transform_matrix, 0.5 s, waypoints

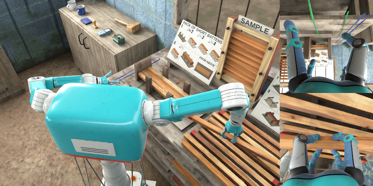R 151 -640 942, 0 0 -100, -97 -25 0, 42, tips 0 -29 122, 28 0 122, 0 26 121, -25 0 121. L 496 94 932, 56 -53 -64, 16 82 -54, 100, tips 0 57 123, 90 0 114, 0 -57 123, -90 0 114. Base. Camera -686 -356 2093, 69 16 -71, 16 -98 -6
right matrix: 0.253 -0.967 0.000 0.151 -0.967 -0.253 0.001 -0.640 -0.001 0.000 -1.000 0.942; gripper: 0.042; thumb: 0.000 -0.029 0.122; index: 0.028 0.000 0.122; middle: 0.000 0.026 0.121; ring: -0.025 0.000 0.121
left matrix: -0.813 0.163 0.559 0.496 -0.200 0.824 -0.530 0.094 -0.547 -0.543 -0.637 0.932; gripper: 0.100; thumb: 0.000 0.057 0.123; index: 0.090 0.000 0.114; middle: 0.000 -0.057 0.123; ring: -0.090 0.000 0.114
base: 0.000 0.000 0.000

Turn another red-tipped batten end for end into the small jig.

right matrix: 0.726 -0.687 0.006 0.155 -0.687 -0.726 0.007 -0.618 0.000 -0.009 -1.000 0.958; gripper: 0.027; thumb: 0.000 -0.020 0.119; index: 0.012 0.002 0.116; middle: -0.001 0.013 0.116; ring: -0.012 0.002 0.116
left matrix: -0.811 0.164 0.562 0.496 -0.200 0.824 -0.530 0.094 -0.550 -0.542 -0.636 0.931; gripper: 0.099; thumb: 0.000 0.056 0.123; index: 0.094 0.000 0.110; middle: 0.000 -0.056 0.123; ring: -0.093 0.000 0.111
